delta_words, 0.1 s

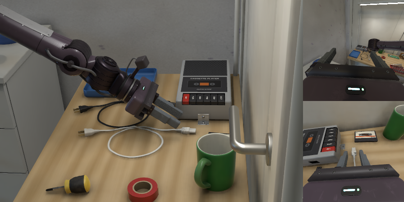R 20 586 943, 81 56 -15, -18 0 -98, 36. L -749 188 1082, 96 7 27, 27 4 -96, 110. Camera 1427, -3 49 87, 100 7 0

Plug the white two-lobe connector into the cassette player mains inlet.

R right 5 down 12 near 2 L right 0
